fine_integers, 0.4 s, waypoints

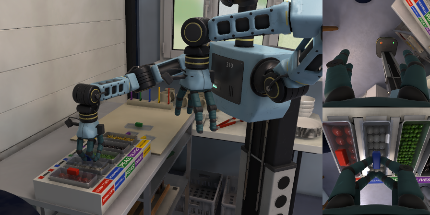R 578 -74 123, -1 0 -100, -65 -76 1, 12, tips 18 -13 131, 19 15 131, -19 7 129, -19 -8 129. L 347 222 338, 0 0 -100, 0 -100 0, 112, tips 19 66 131, 19 -66 131, -19 -66 131, -19 66 131. Base. Camera 703 899 619, -34 -88 -32, -93 36 1
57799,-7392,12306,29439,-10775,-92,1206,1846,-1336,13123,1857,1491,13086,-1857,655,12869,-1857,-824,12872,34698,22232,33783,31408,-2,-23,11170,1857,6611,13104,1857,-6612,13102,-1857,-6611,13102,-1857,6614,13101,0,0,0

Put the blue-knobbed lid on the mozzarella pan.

57950,-7438,12020,29494,-10796,-3,0,1846,-880,12975,1857,624,12786,-1857,673,12834,-1857,-847,12839,34722,22206,33781,31418,1,-31,11170,1857,6611,13104,1857,-6612,13102,-1857,-6611,13102,-1857,6614,13101,-5,-2,-2
